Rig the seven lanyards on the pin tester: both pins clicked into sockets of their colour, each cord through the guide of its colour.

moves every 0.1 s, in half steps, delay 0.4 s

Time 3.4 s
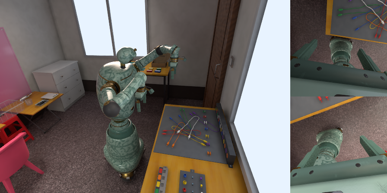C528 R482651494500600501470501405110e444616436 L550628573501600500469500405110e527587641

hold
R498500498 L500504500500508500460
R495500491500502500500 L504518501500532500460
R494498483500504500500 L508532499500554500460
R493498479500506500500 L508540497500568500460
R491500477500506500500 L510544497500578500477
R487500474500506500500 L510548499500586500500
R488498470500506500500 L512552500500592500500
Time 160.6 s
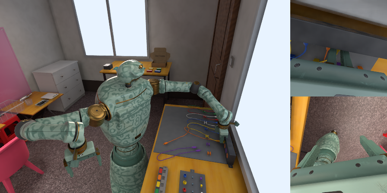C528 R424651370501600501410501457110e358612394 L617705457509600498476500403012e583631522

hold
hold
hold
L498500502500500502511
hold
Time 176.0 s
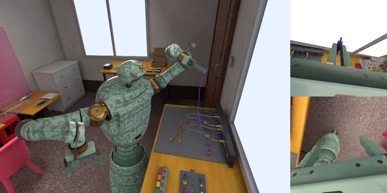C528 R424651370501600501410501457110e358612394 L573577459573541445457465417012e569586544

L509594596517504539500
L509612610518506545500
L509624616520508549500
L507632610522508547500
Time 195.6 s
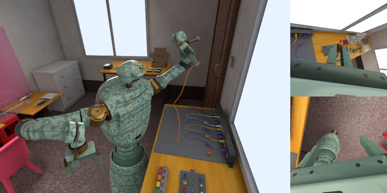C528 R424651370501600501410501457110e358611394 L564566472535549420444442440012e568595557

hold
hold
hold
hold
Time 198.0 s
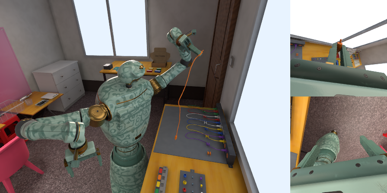C528 R424651370501600501410501457110e358611394 L567556468553534423451438439012e569590550

L513532478512488487500
L509528481510490487500
L508522485508492489500
L508518489507492493500
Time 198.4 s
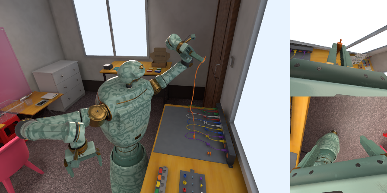C528 R424651370501600501410501457110e358611394 L570564462565535432451450428012e569589546

L505516493507494495500
L501514496504496499500
L500512502504498503500
L501512506505500505500
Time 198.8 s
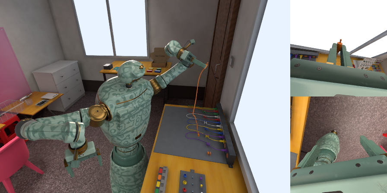C528 R424651370501600501410501457110e358611394 L572570458573533440453460421012e570587542

L503512508505500507500
L503514510507500509500
L502516512507500511500
L502520512506502513500
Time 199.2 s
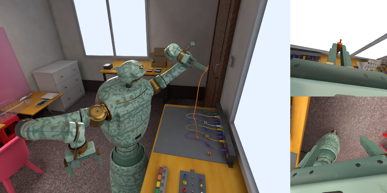C528 R424651370501600501410501457110e358611394 L573573457575535444456464418012e570587541

L503528521508502515500
L506540531510502517500
L507560555511504524500
L507582580514506532500
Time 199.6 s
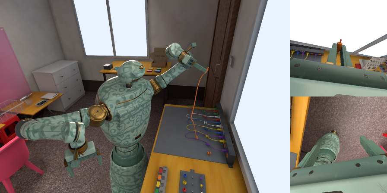C528 R424651370501600501410501457110e358611394 L574577459573542446458465416012e570587543

L511604602515506540500
L511620612516508545500
L509630612518508545500
L506636608518508545500
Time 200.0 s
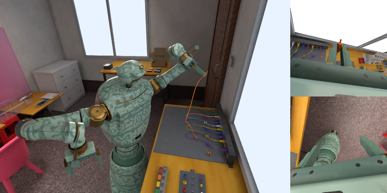C528 R424651370501600501410501457110e358611394 L575586466565555447461465415012e570593550

L504634589517506541500
L503630565518506535500
L504620527517504526500
L508612489516502518500
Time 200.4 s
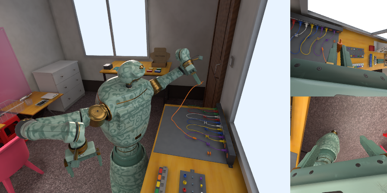C528 R425651370501600501410501457110e358611394 L577611489542577451466463413012e567614571

L519612448520500513500
L530612413523500509500
L542612383526500505500e592448385
L550610367526498503500e595450347
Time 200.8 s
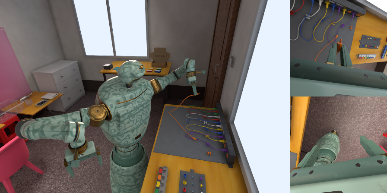C528 R424651370501600501410501457110e358611394 L579639502518590460472465410012e556630584

L555608360526498501500
L558602367524500501500
L558594383518500502500
L555588406514500502500
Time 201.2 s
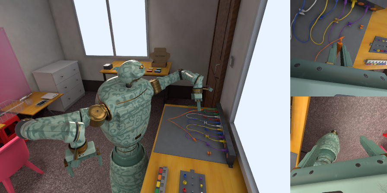C528 R425651370501600501410501457110e358611394 L585663485510597476474479406012e569623570

L552578440508500503500
L549570466504500503500
L543558482499500504500
L532544488499500504500
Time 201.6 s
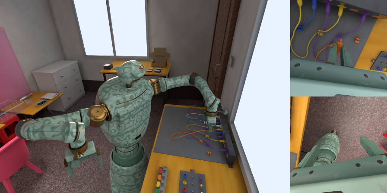C528 R425651370501600501410501457110e358611394 L597686458505600495475496403012e583620532

L519524492
hold
hold
hold
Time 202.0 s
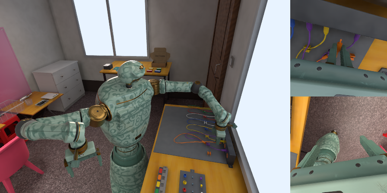C528 R425651370501600501410501457110e358611394 L607702449501600500475500403012e583629516

hold
hold
hold
L500496500
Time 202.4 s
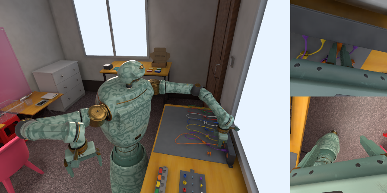C528 R424651370501600501410501457110e358611394 L610706448501600500475500403012e582632514

hold
hold
hold
hold
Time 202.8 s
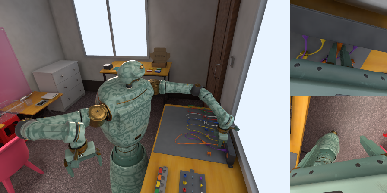C528 R424651370501600501410501457110e358611394 L610706448501600499475500403012e582632514

hold
hold
hold
L504500499
